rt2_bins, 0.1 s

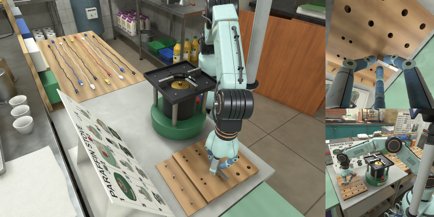R 374 471 57, -1 0 -100, 8 100 -1, 20, tips 0 -18 146, 16 9 146, -16 9 146. Base. Camera 740 706 627, -43 -64 -64, -83 56 0

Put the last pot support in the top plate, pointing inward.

0 128 128 128 128 128 128 236 128 131 126 124 126 125 132 126 125 128 128 128
